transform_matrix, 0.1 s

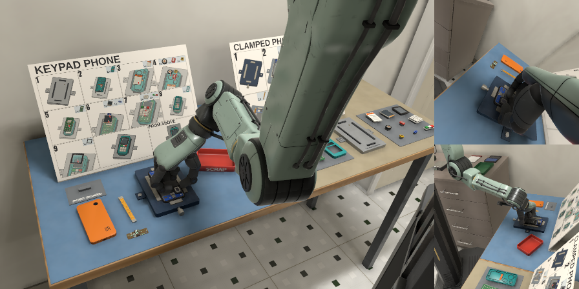R 424 -168 23, 0 0 -100, 54 84 0, 8, tips 22 37 129, 24 76 130, 8 53 89, -13 48 79. Camera -8 363 682, 41 -68 -60, -83 -56 7
matrix: -0.844 0.537 -0.001 0.424 0.537 0.844 0.002 -0.168 0.001 0.001 -1.000 0.023; gripper: 0.008; thumb: 0.022 0.037 0.129; index: 0.024 0.076 0.130; middle: 0.008 0.053 0.089; ring: -0.013 0.048 0.079

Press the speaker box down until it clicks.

matrix: -0.862 0.507 0.000 0.425 0.507 0.862 0.002 -0.159 0.001 0.001 -1.000 0.030; thumb: 0.022 0.036 0.129; index: 0.023 0.076 0.130
